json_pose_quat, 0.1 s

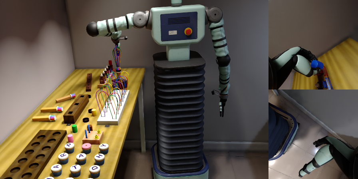R 56 -333 556, -67 24 -70, 64 -28 -72, 81, tips 13 -10 103, 18 89 104, 3 90 105. L 352 414 1005, 0 -1 -100, -99 -10 0, 19, tips 13 -23 104, 20 -55 105, 5 -54 105. Base. Camera -1915 313 1588, 93 0 -37, -3 -100 -6
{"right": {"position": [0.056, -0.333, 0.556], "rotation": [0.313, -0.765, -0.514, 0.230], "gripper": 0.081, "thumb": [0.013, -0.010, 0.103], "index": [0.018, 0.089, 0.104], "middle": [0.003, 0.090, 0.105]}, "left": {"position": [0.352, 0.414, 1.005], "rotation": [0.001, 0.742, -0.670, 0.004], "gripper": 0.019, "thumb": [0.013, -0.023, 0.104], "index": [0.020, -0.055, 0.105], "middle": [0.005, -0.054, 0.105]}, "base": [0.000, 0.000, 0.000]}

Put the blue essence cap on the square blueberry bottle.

{"right": {"position": [0.056, -0.334, 0.555], "rotation": [0.314, -0.765, -0.514, 0.230]}, "left": {"position": [0.353, 0.412, 1.006], "rotation": [0.000, 0.742, -0.670, 0.003], "gripper": 0.004, "thumb": [0.015, -0.034, 0.101], "index": [0.019, -0.048, 0.103], "middle": [0.005, -0.048, 0.103]}, "base": [0.014, 0.026, -0.034]}
